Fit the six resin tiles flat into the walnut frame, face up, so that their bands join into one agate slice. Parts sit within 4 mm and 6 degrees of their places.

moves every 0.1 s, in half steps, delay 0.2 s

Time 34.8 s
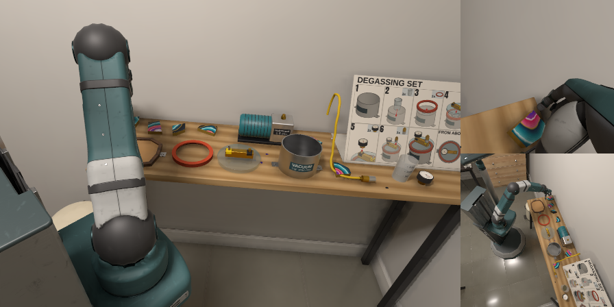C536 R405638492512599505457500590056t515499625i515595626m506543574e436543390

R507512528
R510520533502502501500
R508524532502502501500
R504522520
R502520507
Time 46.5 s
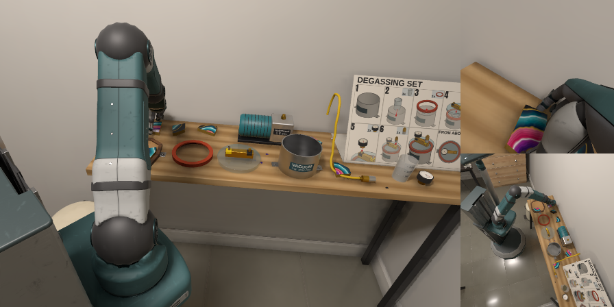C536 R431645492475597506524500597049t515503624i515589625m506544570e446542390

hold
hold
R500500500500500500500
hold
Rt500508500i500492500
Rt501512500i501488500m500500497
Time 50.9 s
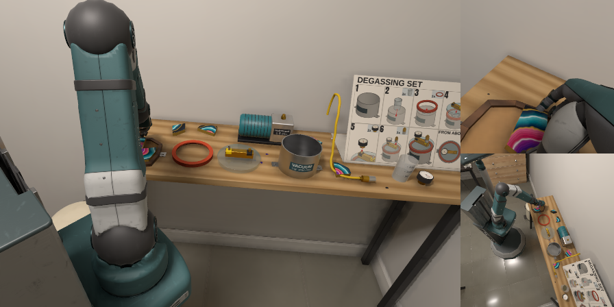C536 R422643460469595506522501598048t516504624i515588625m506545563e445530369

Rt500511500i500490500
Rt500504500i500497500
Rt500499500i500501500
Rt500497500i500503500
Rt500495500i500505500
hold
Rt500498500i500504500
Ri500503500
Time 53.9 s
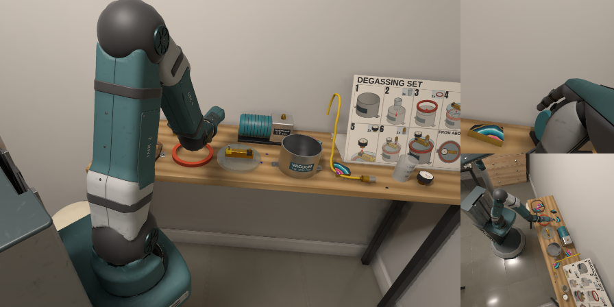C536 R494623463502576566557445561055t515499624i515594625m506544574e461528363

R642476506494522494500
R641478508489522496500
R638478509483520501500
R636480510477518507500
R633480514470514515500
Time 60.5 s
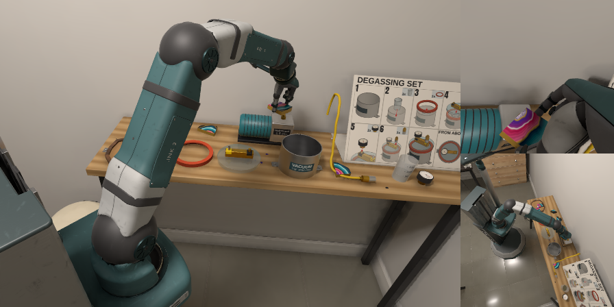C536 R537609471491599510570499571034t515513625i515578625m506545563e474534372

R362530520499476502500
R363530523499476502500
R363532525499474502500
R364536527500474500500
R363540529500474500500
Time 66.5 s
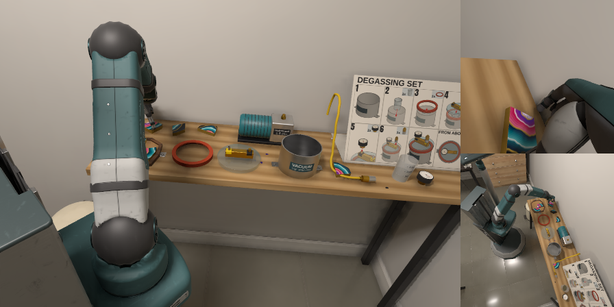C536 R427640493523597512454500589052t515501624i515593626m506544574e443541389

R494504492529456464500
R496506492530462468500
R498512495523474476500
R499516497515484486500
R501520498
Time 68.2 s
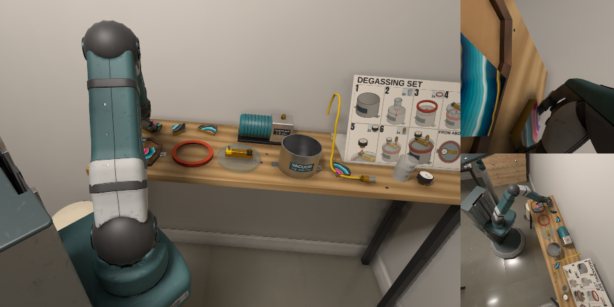C536 R426646493541576550422500563036t515512625i515583626m506544574e441541389

R500500500497502501500m500500497
R502500501494506506500t500501500
R503498503485514514500t500502500m500500498
R502496505478524522500i500499500
R502496507474532527500
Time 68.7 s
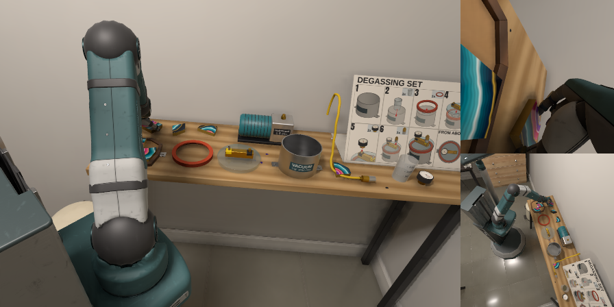C536 R427646493539581543426500567037t515511625i515583626m506544571e441541389

R502496507474538531500
R504496508476542532500
R504496506480544533500
R504498506485546533500
R507498504487546532500
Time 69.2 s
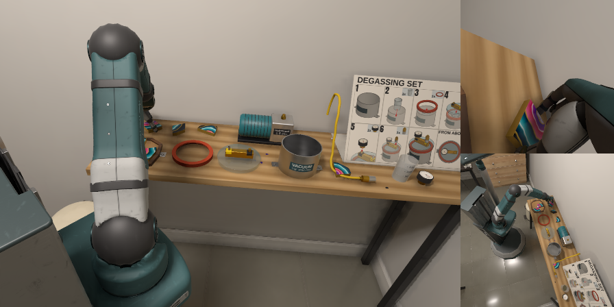C536 R427645493522597511455500589037t515511625i515583626m506544570e442543392

R508498503491546533500
R506500502493548533500
R506500500497548533500
R508500501501546534500
R509500499504546533500
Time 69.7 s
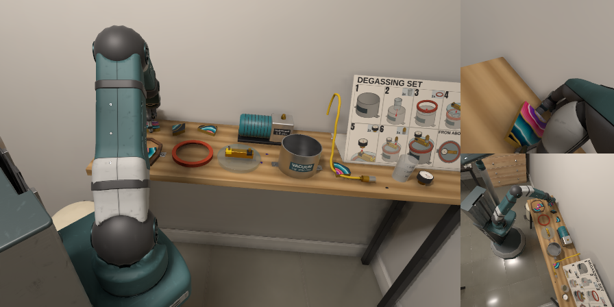C536 R427645494492600500498500600037t515511625i515583626m506544570e444544392

R507500498505542534500
R506500496505534527500
R505502498504522518500
R503500499503512510500
hold
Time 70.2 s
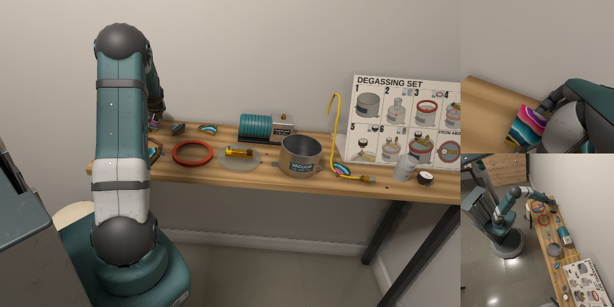C536 R428645494468594511532501595037t515511625i515583626m506544570e445542391

hold
hold
Rt501505499i501495499
Rt501509499i501490499m500500497
R500496500502500501500t501511499i501489499
R500492500t501513499i501488499m500500497
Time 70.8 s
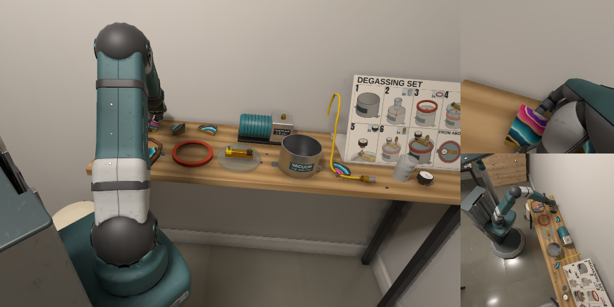C536 R428645494466593512534501594036t515512624i515582625m506544570e446542391

R501486496i501488499m500500497
R499480489m500500497
R495476466m500500497
R489474439497498501500
R484474410497496501500m500501498
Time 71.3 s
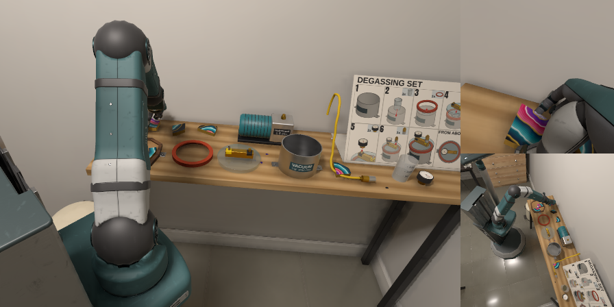C536 R428642492466593512534500594035t515513624i516581625m506544565e446539386

R481478388499496502500
R478488372499496502500
R477498370497494503500
R477504380495494502500
R479506395496492501500
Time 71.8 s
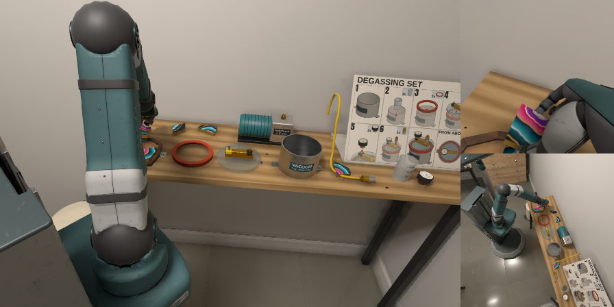C536 R423637464464593511531501595035t515513624i516581625m506545563e446528364

R483506425497494501500
R488506454497496501500
R492504480
hold
hold
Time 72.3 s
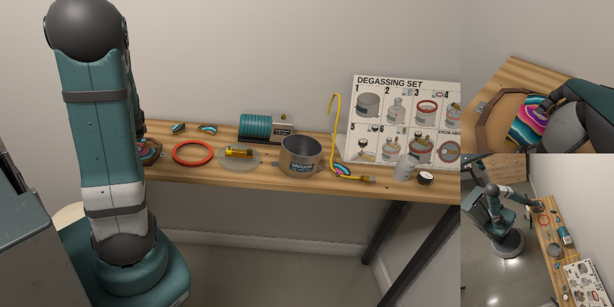C536 R420638443463592508526502596035t515513624i516581625m506545563e447525352

hold
R500502500498500499500
R500508500
R500510500498500499500
R500510500
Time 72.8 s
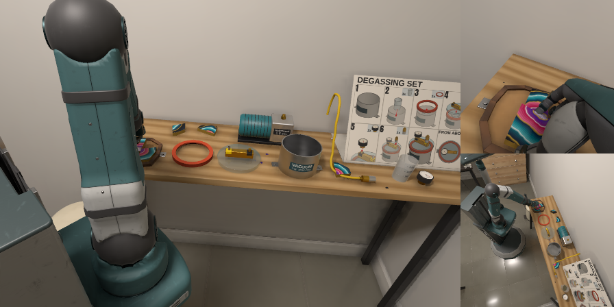C536 R419639443463593506526504596035t515513624i516581625m506545563e447525353

R500508500
R500506500
R501504503
hold
R501504503
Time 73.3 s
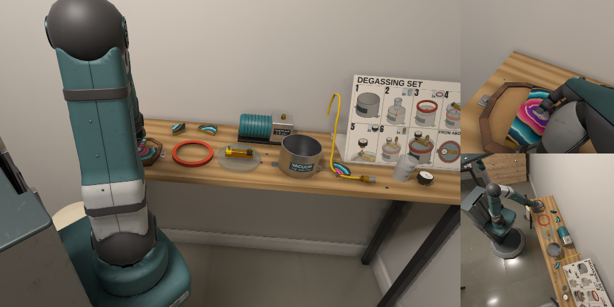C536 R419641443463593506526504597035t515513624i516581625m506545563e447525355

R502504501500500500500
R501506498508500503500
R499508496516500503500
R502508494518500504500
R504508493514500503500
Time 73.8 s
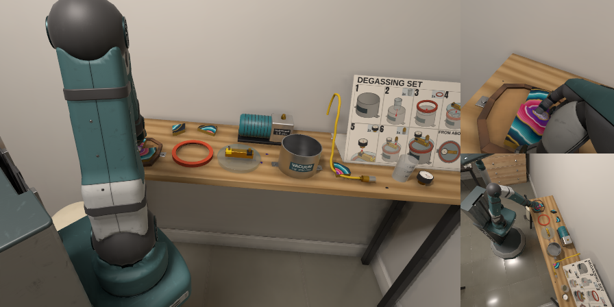C536 R420641443462592512526498597035t515513625i516581625m506545563e447525355

R504506493508500503500
R504504495502500501500
hold
hold
Rt501510499i499491499
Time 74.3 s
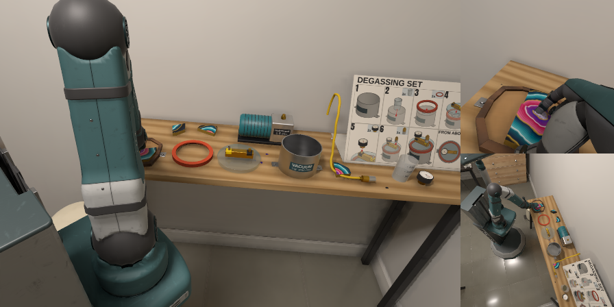C536 R420642442461590519526491596035t515513625i516581625m506545563e447526356

Rt501503500i500497500
Rt500499500i500501500
Rt500497500i501503500
Rt500495500i500505500
hold
Ri500503500
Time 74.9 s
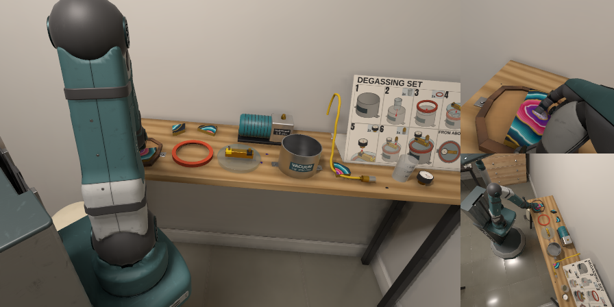C536 R421642442461590519526491596039t516511625i517584625m506545563e447526356

R500502500500500500500t499497500i500502500
hold
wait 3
R500494500t500499500i499502500m500499505
R500488500i498502500m500499506
R502480501i499500500m500500507
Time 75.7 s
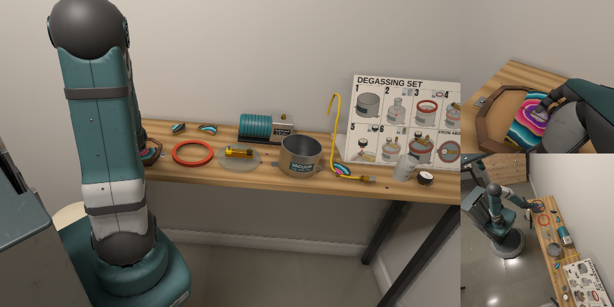C536 R421642442461590519526491596045t515506625i516588626m506544564e447525356

R507476504502502501500m500500506
R521476518506506500500m500500505
R540482533511508498500i500499500
R559488550520510496500m500500502
R572494563525514494500
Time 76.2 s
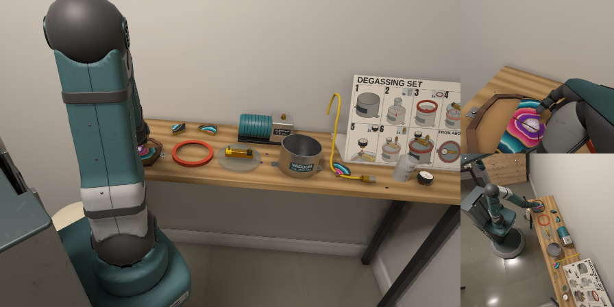C536 R425636446462589525530487595046t515505625i515588625m506544573e448525352

R579496571524514491500
R584496577519512487500
R585496578509512486500
R587496578498510487500
R590498577488510485500
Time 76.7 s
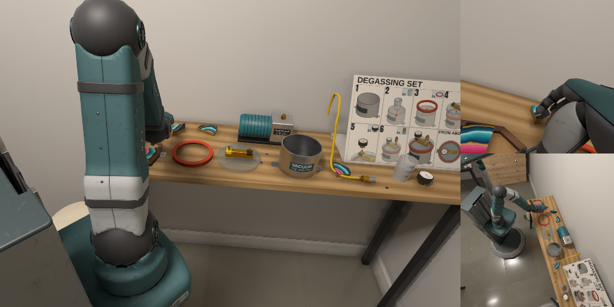C536 R446635466473586543538468587045t515505625i515588625m506544574e451528366

R592500576479508487500
R594502572469508492500
R594506566464508494500
R591510556465506497500
R582512545471506499500
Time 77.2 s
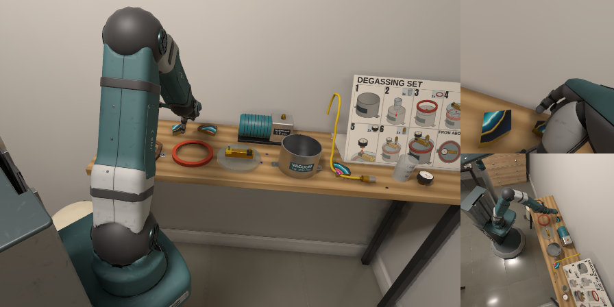C536 R469636486484596524541485590045t515505625i515588625m506544574e458535379

R559508531481504500500
R538504517489504501500
R521502507
hold
hold
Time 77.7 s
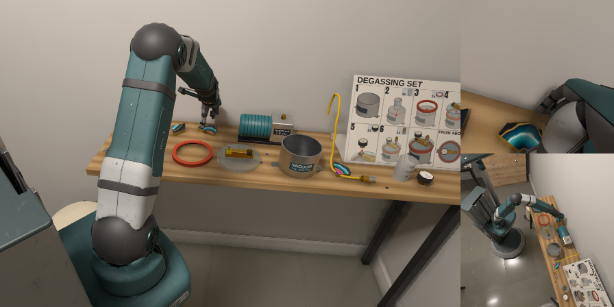C536 R483638493485599508545500589045t515505625i515588625m506544574e463541388

hold
R501504498t500501500i500498500
R500510500498498499500t500505500i500494500m500500498
R500518500t500501500i500498500m500499500
R500524500t500506500i500494500m500500499
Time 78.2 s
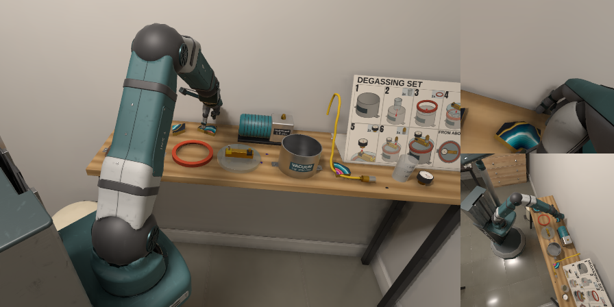C536 R483639493485599507544500590043t515507625i515585625m506544574e463542388

R500524500t500499500i500502500m500500501
R500520500t500499500
R500516500
R500512500
Ri500501500
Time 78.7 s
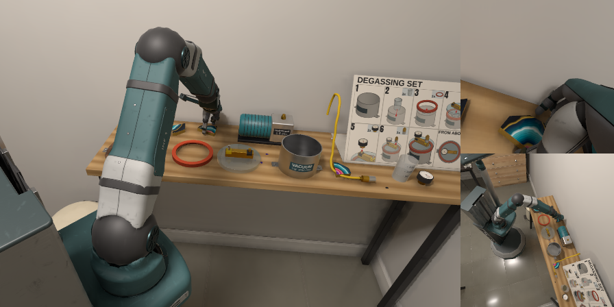C536 R483645493485599507544500590041t515508625i515585626m506544574e464544391

hold
hold
Rt500511500i500489500
hold
Rt500510500i500489500
Rt500509500
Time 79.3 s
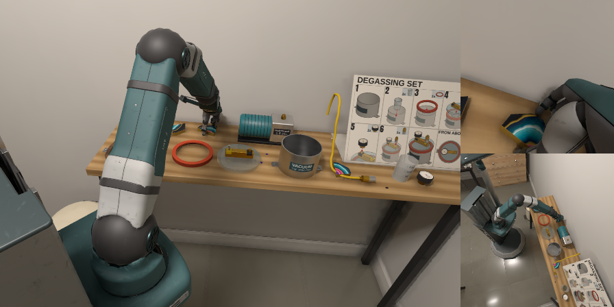C536 R483646493485599507544500590034t515513625i515580626m506544574e464544391

Rt500499500i500497500
Rt500499499i500497499m500500498
R500500500499496497500
R497500501498490493500t500504499i500495499m500500497
R494498500496478486500
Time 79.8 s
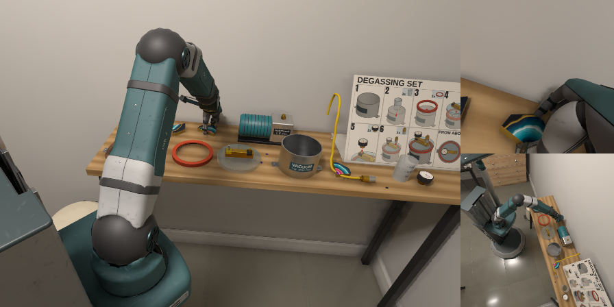C536 R483646493486599506543500590029t515515624i515574625m506544573e464544391

R490498499493466478500
R486498497493458472500
R484500497494452468500
R485502495495450465500
R483502494500450464500
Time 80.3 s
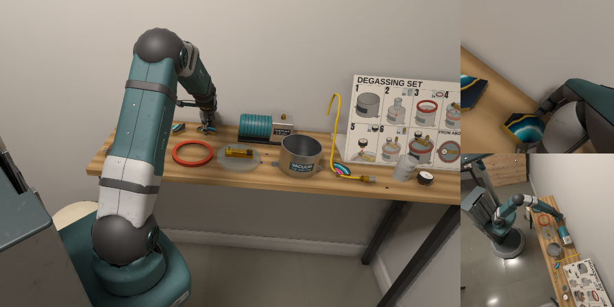C536 R481645492507600500512499599028t515516624i515574625m506544571e462544391

R484500492504450463500
R484502490507452462500
R484502490511456461500
R486502491513460462500
R490504492513470468500
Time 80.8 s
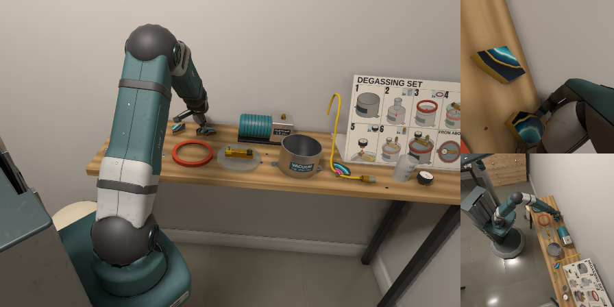C536 R478646491540591515466499594028t515516624i515574625m506544571e459541389

R494504494509480480500
R497502497506490489500
hold
R500500500501498498500
hold
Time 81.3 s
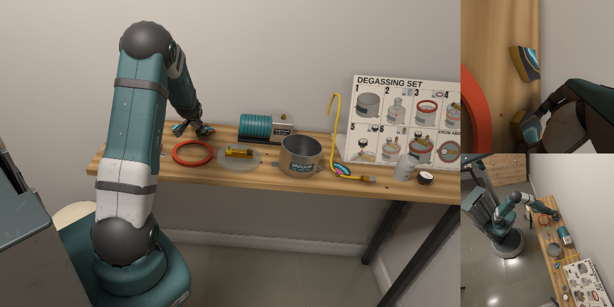C536 R477646490551581529450500587028t515516624i515574625m506544571e458540388

hold
R500498500t500502500i500498500
Rt501500500i500500501
Rt500498500i500502500
R500498500t500496500i500504500
